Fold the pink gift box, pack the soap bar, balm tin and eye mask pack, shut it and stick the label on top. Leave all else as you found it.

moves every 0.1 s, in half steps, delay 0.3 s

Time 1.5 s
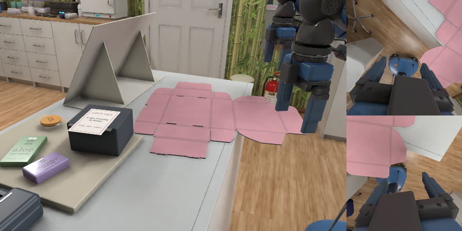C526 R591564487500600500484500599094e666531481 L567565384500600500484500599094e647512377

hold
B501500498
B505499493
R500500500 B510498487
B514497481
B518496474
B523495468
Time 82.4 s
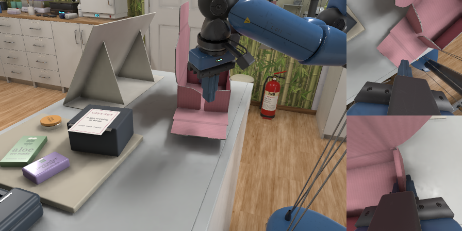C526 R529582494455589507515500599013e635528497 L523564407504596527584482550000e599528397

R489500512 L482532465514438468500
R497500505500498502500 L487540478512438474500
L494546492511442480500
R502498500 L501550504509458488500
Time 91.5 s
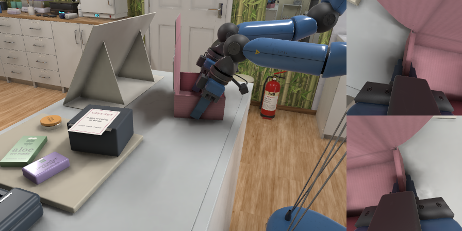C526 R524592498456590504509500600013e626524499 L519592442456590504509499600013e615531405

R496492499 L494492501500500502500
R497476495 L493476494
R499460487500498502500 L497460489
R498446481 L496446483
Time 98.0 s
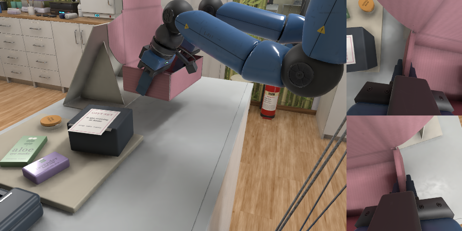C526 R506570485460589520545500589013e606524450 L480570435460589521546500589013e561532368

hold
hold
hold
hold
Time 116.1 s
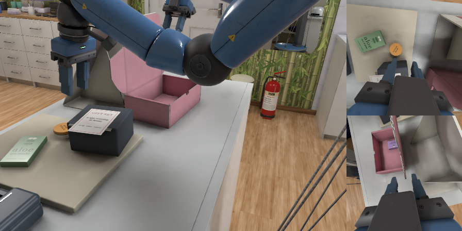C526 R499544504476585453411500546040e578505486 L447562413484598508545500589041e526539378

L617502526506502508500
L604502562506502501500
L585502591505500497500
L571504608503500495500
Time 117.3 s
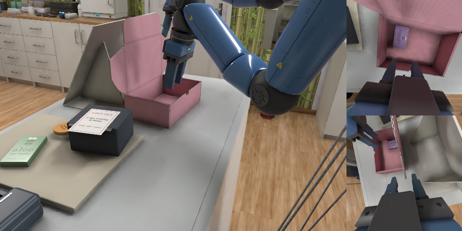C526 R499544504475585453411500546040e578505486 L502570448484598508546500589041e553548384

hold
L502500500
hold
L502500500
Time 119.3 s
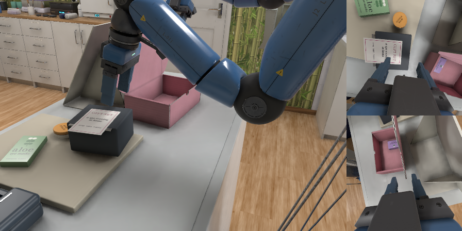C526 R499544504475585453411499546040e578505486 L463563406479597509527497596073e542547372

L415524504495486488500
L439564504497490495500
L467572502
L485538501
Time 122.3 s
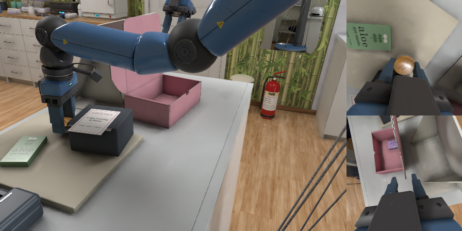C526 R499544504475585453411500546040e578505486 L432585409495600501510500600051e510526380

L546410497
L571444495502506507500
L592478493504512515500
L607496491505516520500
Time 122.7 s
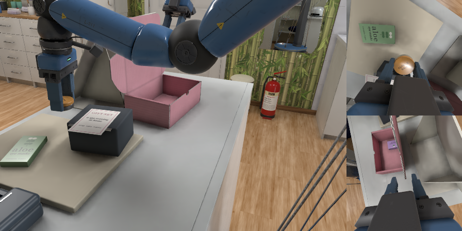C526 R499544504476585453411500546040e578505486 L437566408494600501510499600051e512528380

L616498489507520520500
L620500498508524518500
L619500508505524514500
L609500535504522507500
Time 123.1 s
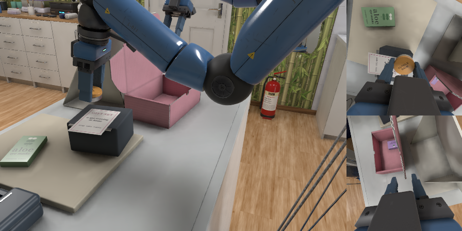C526 R499544504476585453411500546040e578505486 L455563407482598506519498598051e528540376

L593502566503522503500
L578502587502522499500
L567502598503518497500
L563502606503512495500
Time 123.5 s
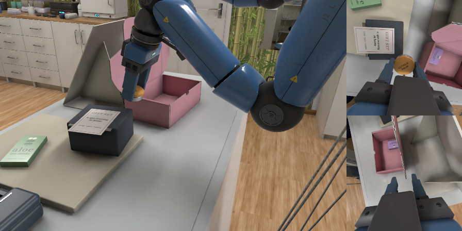C526 R499544504475585453411500546040e578505486 L480562412475596514536496593051e550550370

L563506606504506493500
L558524598497502487500
L551548588486502480500
L536566564480502479500
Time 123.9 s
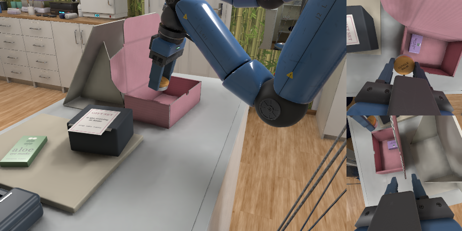C526 R499544504476585453411500546040e578505486 L495563436479596518546494588051e554550377

L516576528479500483500
L502578507486500488500
L500576498495500495500
L503562497
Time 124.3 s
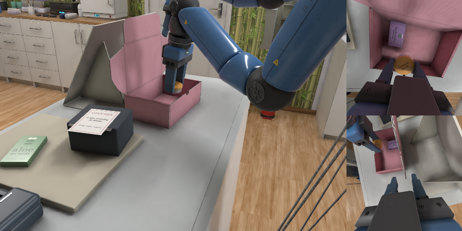C526 R499544504475585453411500546040e578505486 L503574450492599507546498589051e552547385

L502540499502500500513
L502520500
L500510500500500500500
L500506500
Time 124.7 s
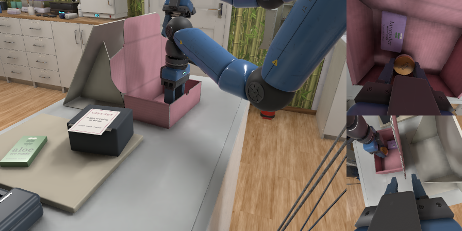C526 R499544504475585453411500546040e578505486 L503590450495600502546500589051e552547385

hold
hold
hold
L500486500
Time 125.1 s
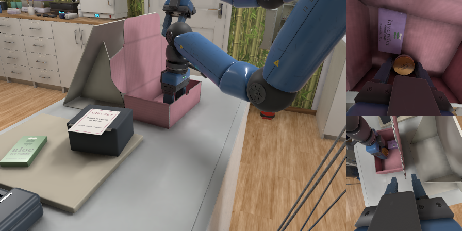C526 R499544504475585453411500546040e578505486 L503592450496600502546500589064e552547384

L500468500500500500480
L500446500
L500426500502500500475
L499416498509500506500
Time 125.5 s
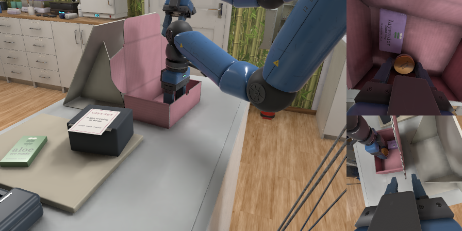C526 R499544504475585453411500546040e578505486 L503590450495600503546500589064e552547385

L497414495519500515500
L488420483524512518500
L477428468524532518500
L463440456521548513500
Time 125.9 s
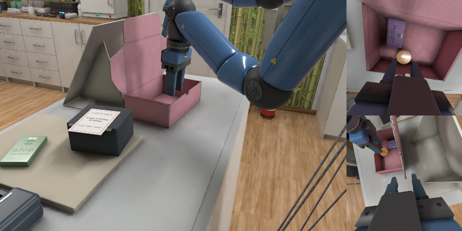C526 R499544504475585453411500546040e578505486 L503574449492599508546497589039e551546386

L455454446520558511500
L449466440522562511500
L447472438524562510500
L449474438526562512500
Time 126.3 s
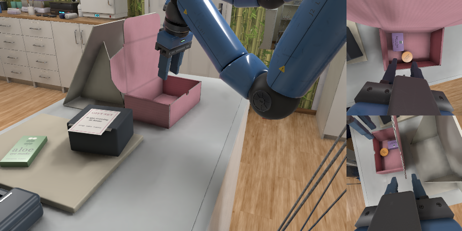C526 R499544504475585453411500546040e578505486 L497559442486595529569489572039e552549379

L450474436531562518500
L445474439534562521500
L439476446535564525500
L432484465533564524500
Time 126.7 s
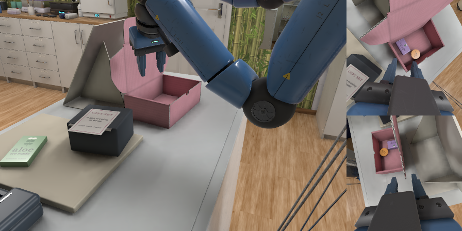C526 R499544504475585453411500546040e578505486 L485553428496586551595487529039e547549371

L427494495530562522500
L427504521524554512500
L432512541513544499500
L453510540504528493500
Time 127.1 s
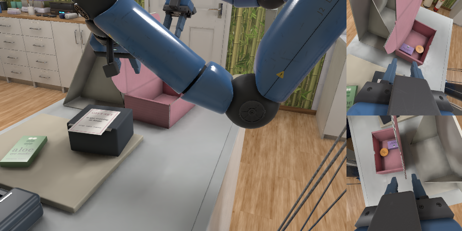C526 R499544504475585453411499546040e578505486 L472548418512571570598502480039e536546365

L480504522
hold
hold
L502498499500500502500
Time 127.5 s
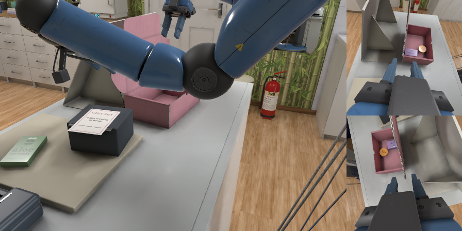C526 R499544504476585453411500546040e578505486 L459550425533563570589505454039e516534368

hold
hold
hold
L477478466491488520520
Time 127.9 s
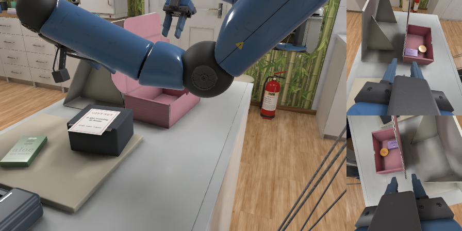C526 R499544504475585453411500546040e578505486 L459550425532564570589506454039e516533369

L455458430482476539540
L438476415472472532500
L425508420462470513540
L413528425455470499540
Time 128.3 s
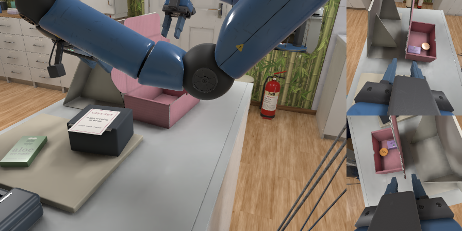C526 R499545504476585453411500546040e578505486 L455547421521570568590513459039e516534368

L412538431451470490500
L411542433450472484500
L414542432450472486500
L423550434452474495500
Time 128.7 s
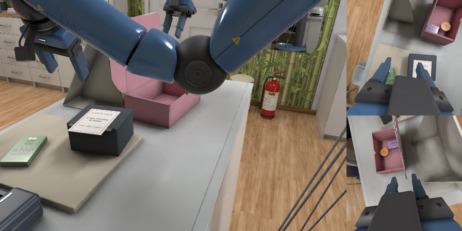C526 R499544504475585453411499546040e578505486 L439549403502588547596511476077e512531366

L436566443456476504500
L461588464466482506500
L483598486476488505500
L497568497487494503500
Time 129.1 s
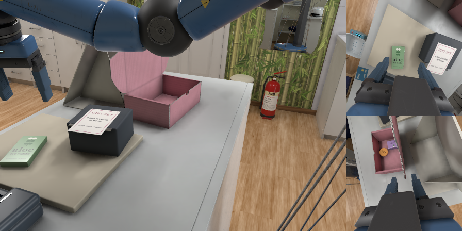C526 R499544504475585453411500546040e578505486 L421560389503599515600497495080e498515368

hold
hold
hold
hold
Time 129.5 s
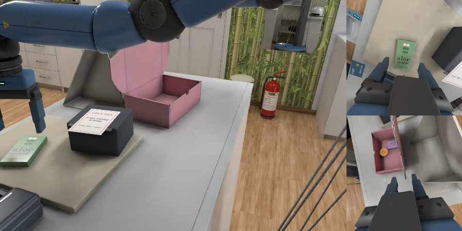C526 R499544504476585453411500546040e578505486 L417576386500600500600500503080e496510371

L500500500
L500512500
L502532499
L504546499500498502500
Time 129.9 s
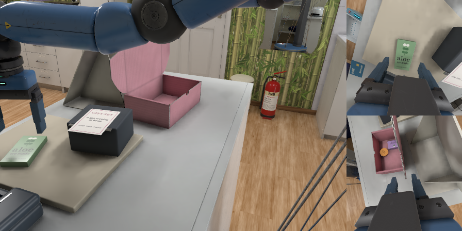C526 R499544504475585453411500546040e578505486 L418576386500600500600500502080e496511371

L502548499501498504500
L502542500501500504500
L500530500501500504500
L500518500501500504466
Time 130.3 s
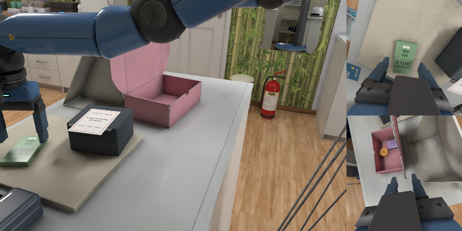C526 R499544504475585453411500546040e578505486 L418585386499600500600501503080e496511371

L500510500
L500504500
hold
hold
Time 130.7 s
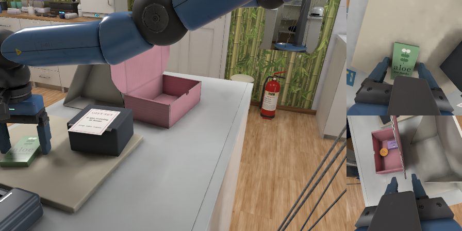C526 R499544504475585453411500546040e578505486 L418590386497600501600503503080e496512371

hold
hold
hold
L500492500500500498500
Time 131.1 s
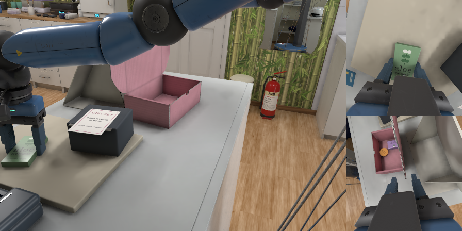C526 R499544504475585453411500546040e578505486 L418590386496600501600504503056e496512371

L500478500499500496500
L500474500499500496500
L502486500
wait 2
L500452500500500498500
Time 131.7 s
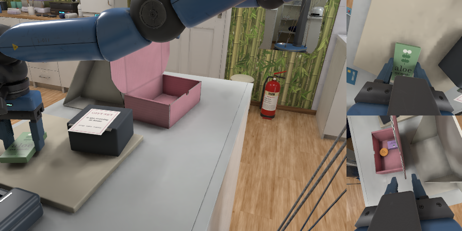C526 R499544504475585453411500546040e578505486 L418587386499600500600501503056e495510371

L502406500
L521394507
L547406520499498498500
L578442533499490498500
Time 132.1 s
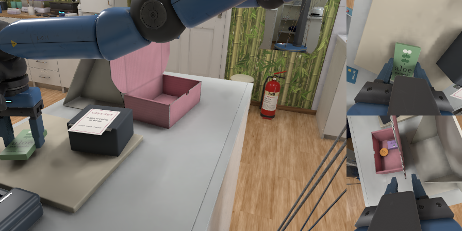C526 R499544504476585453411500546040e578505486 L417579386499600500600501503056e497512371

L602476545500480500500
L606498546506470510500
L597500542511464521500
L597500540515458524500
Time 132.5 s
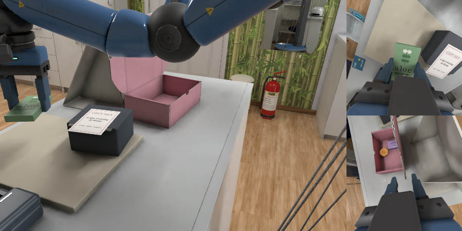C526 R499544504476585453411500546040e578505486 L427563390499600500600501506056e504521373

L607500544516454518500
L615502551518452511500
L616502555521452505500
L608500563523452499500
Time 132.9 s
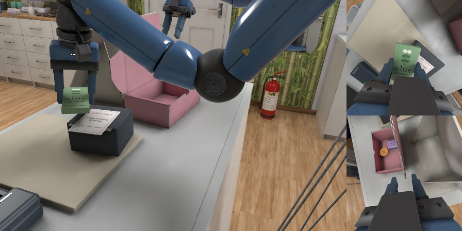C526 R499544504476585453411500546040e578505486 L451563401483598506592514537056e531543373

L596500579522452493500
L582500594519452488500
L565502606518452486500
L552500616514460485500
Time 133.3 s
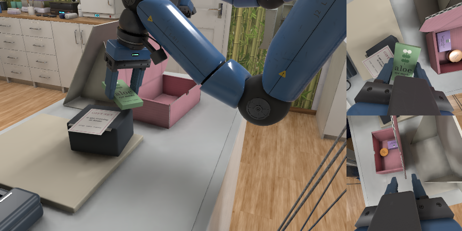C526 R499544504475585453411500546040e578505486 L475563414476596513572508569056e548549372

L549500619508480485500
L549500619501496486500
L547504618495500486500
L545516610487500485500
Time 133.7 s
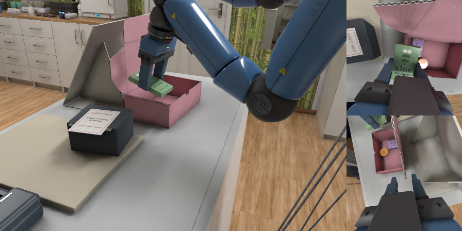C526 R499544504475585453411500546040e578505486 L489563437481597517547494588056e548547381

L539538594480500481500
L531556577476500480500
L518568545482500488500
L507574514
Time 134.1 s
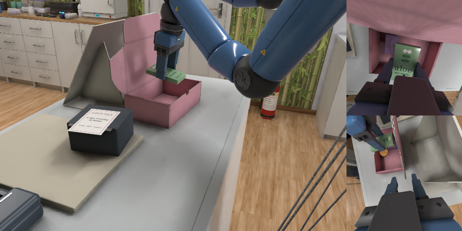C526 R499544504475585453411500546040e578505486 L497565459490599512546494589056e545542394

L500578498
L501574496
L500554498
L500532500502500500515
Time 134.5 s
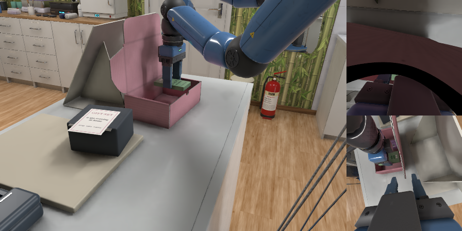C526 R499544505475585453411500546040e578505486 L501581470500600499546501589056e543536403

L500516500
L502510500
hold
hold
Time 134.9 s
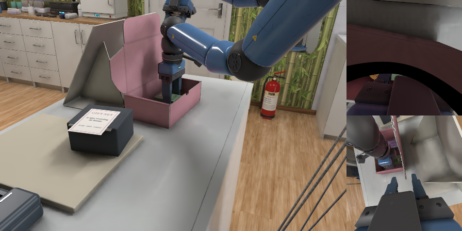C526 R499544504475585453411500546040e578505486 L501592469500600500546500589056e544537402

hold
L500496500
L500480500
L500458500500500500480
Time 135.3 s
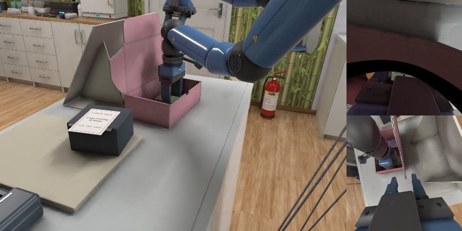C526 R499544504475585453411500546040e578505486 L501593470500600500546500589071e544537402

L500430498
L500408498502500500469
L496400493509500506500
L490404481518504512500
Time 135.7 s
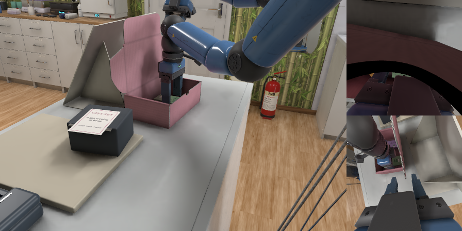C526 R499544504475585453411500546040e578505486 L501586470500600500546500589071e544537402

L479420458525520514500
L468436435527538515500
L460454418525552514500
L457470414524560512500
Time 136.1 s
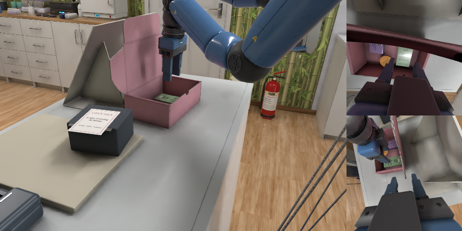C526 R499544504475585453411500546040e578505486 L500566467494599510549494587040e544540397

L455478413526562510500
L455478413528562511500
L455476413532562514500
L456476411535562517500
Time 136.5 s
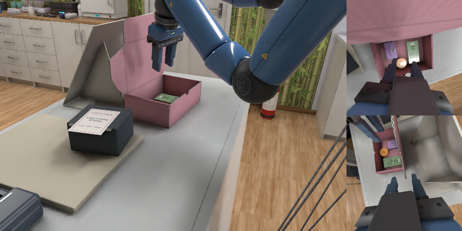C526 R499544504475585453411500546040e578505486 L491556449493594533580485559040e544546382

L455476413538562523500
L452480418540562528500
L436486441538562530500
L423494471533560526500
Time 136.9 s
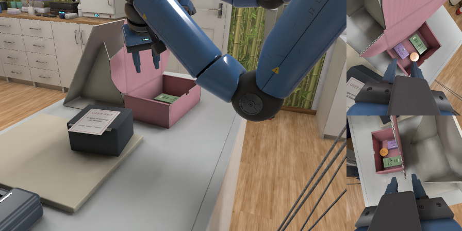C526 R499544504475585453411500546040e578505486 L483552432502584554597486518040e541547372

L423504510520550509500
L431512539508536494500
L453510540502522490500
L481504520
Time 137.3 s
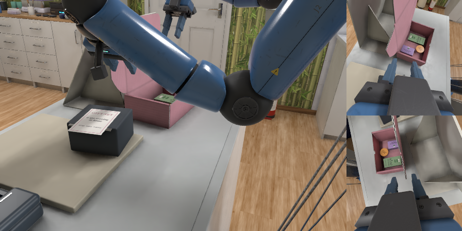C526 R499544504475585453411499546040e578505486 L469549419516568572595508471040e530543365

hold
hold
hold
hold
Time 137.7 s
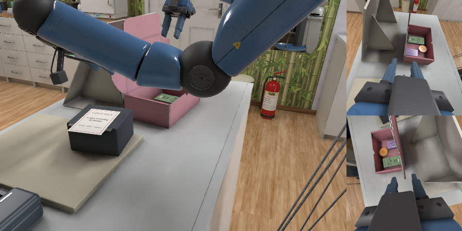C526 R498545505476585453411500546040e578505486 L458551425533563570588505454040e515533369

hold
L499502504
hold
hold
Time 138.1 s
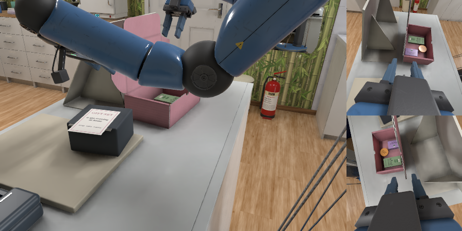C526 R499544504475585453411500546040e578505486 L459550425532564570589505454040e516533369

hold
R496520485500500500490 L510514517499500498490
R488544472 L519532533497500495500
R487554468 L523540541495500495500
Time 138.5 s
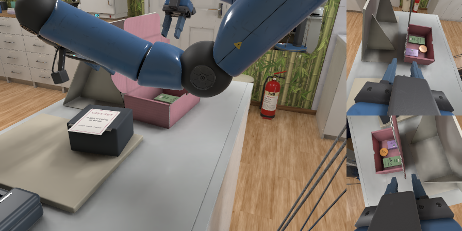C526 R499544504475585453411500546040e578505486 L459551426532564570589505454040e516533369

R488548472 L522536538495500495500
R492528482 L515520524
hold
R500498498500502500500
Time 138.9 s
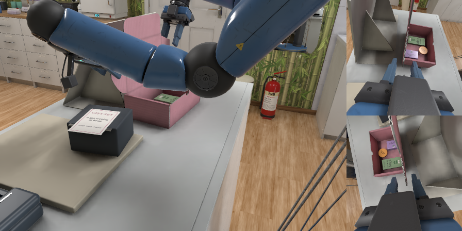C526 R497553499476585453411500545031e577509482 L463557433535564568589501454036e518535372

R500498500500502500470 L500500498500500500470
R500500500 L500500498
hold
hold
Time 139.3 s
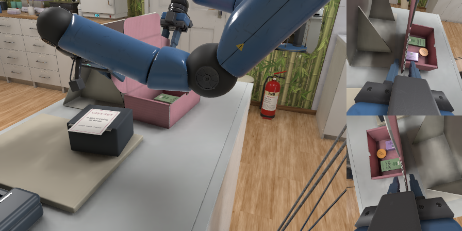C526 R496556497476585453411500546030e577509481 L464559435535565568589500454030e519535373

hold
hold
hold
hold
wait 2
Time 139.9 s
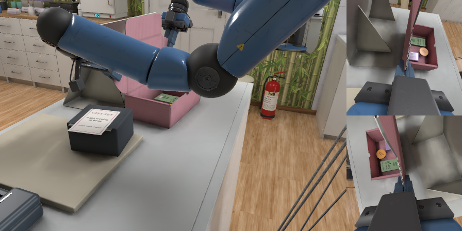C526 R496555497475585453411500546006e577509481 L464559434535565568589500454006e519535373

R502500500500502500500 L500498500500498500500
R505500497500516500500 L505498497500484500500
R509500496500530500500 L509498496500470500500
R512500493500536500500 L514498495500464500500
R512500493500536500500 L514498495500462500500
R510500492500538498500 L513500497502462500500
R508500492500538498500 L511500498502464500500
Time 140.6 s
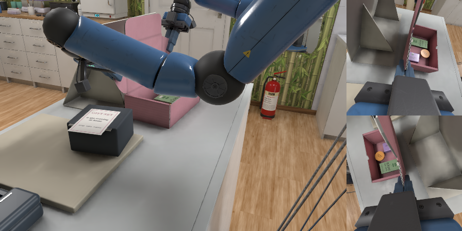C526 R496555497470585456417500556006e581516479 L464559434527565571594500465006e524539371

R506500491500538500500 L511498498500464500500
R507500489500538500500 L513498499500462500500
R507500489500536498500 L512500501500462500500
R507500489500536498500 L512500501500464500500
